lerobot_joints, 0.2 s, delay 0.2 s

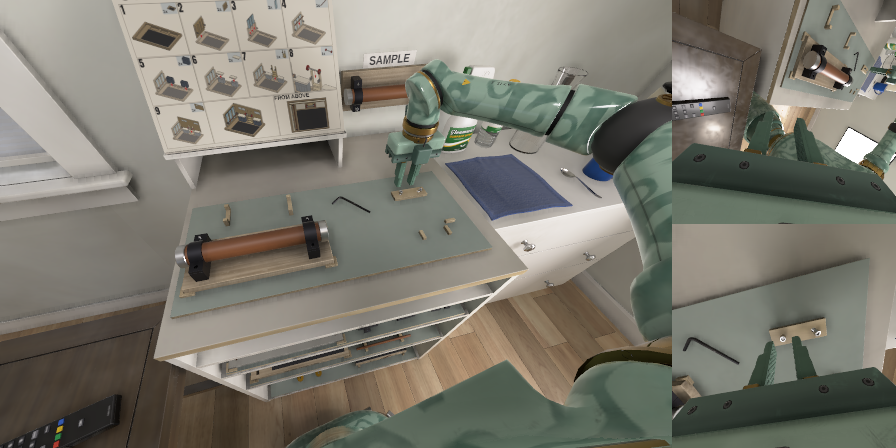R joints 100 54 -93 86 -123 104 6, 554 -349 62, 0 0 -100, -12 -99 0, 23. L joints 61 80 -35 109 -91 108 -4, 418 326 184, 0 -62 -79, 0 -79 62, 30. Torso joints 264. Base. Head -20 49. Camera 170 -27 445, 61 -22 -76, -34 -94 0
{"right_j1.pos": 100.2, "right_j2.pos": 54.0, "right_j3.pos": -93.2, "right_j4.pos": 86.0, "right_j5.pos": -122.6, "right_j6.pos": 104.0, "right_j7.pos": 6.4, "right_grip.pos": 21, "left_j1.pos": 61.3, "left_j2.pos": 80.1, "left_j3.pos": -35.4, "left_j4.pos": 108.8, "left_j5.pos": -91.5, "left_j6.pos": 107.6, "left_j7.pos": -4.2, "left_grip.pos": 27, "t1.pos": 264.1, "forward.pos": 0.0, "left.pos": 0.0, "turn_left.pos": 0.0, "pan.pos": -20.2, "tilt.pos": 49.4}

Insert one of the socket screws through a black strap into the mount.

{"right_j1.pos": 99.0, "right_j2.pos": 54.0, "right_j3.pos": -93.2, "right_j4.pos": 86.1, "right_j5.pos": -122.8, "right_j6.pos": 102.7, "right_j7.pos": 7.2, "right_grip.pos": 21, "left_j1.pos": 61.3, "left_j2.pos": 80.1, "left_j3.pos": -35.4, "left_j4.pos": 108.8, "left_j5.pos": -91.5, "left_j6.pos": 107.6, "left_j7.pos": -4.3, "left_grip.pos": 27, "t1.pos": 264.1, "forward.pos": 0.0, "left.pos": -0.1, "turn_left.pos": 0.0, "pan.pos": -20.1, "tilt.pos": 49.4}
